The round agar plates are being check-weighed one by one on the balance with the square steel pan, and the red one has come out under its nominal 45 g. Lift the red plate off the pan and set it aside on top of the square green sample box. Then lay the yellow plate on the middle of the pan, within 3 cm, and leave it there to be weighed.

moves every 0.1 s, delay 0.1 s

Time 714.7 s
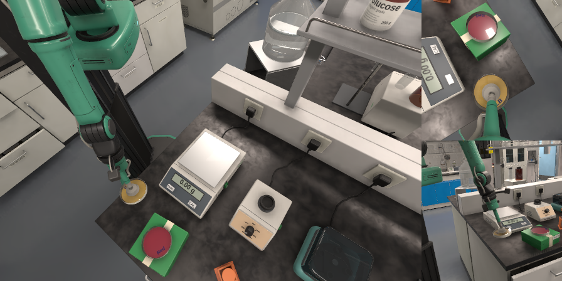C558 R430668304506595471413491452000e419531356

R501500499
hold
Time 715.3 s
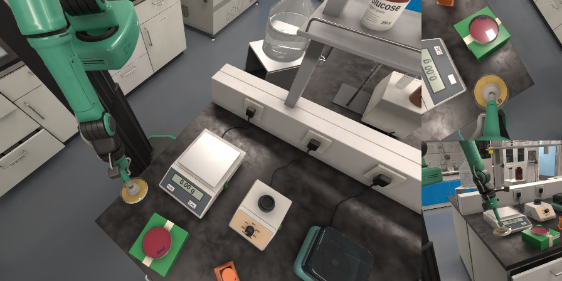C558 R430666304507595469413490452000e420529357

R536474517499490500500
R544482521499488500500
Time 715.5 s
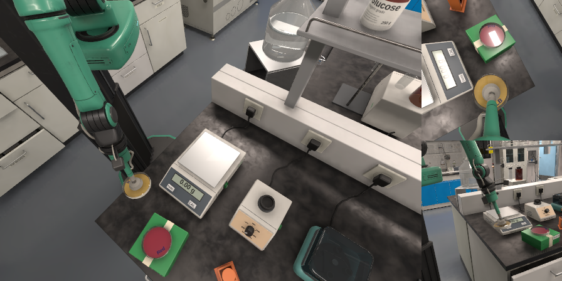C558 R435660306508595469415490448000e421524360

R549491522499486500500
R551497523500485500500
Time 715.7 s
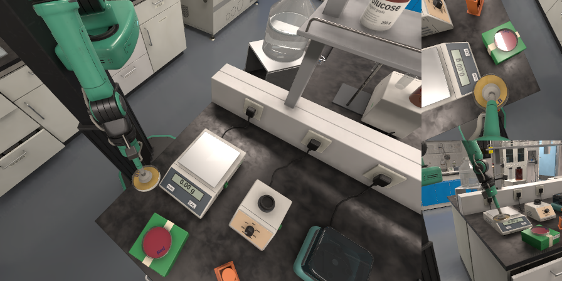C558 R443655310511595470420490441000e424520364

R552499524500485500500
R552501525500486500500
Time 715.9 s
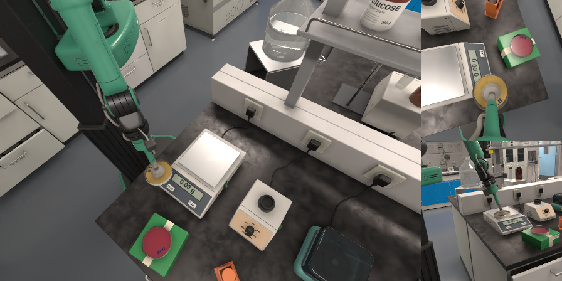C558 R456654316514595472429490430000e429519366

R552501525499486500500
R552500524500486500500
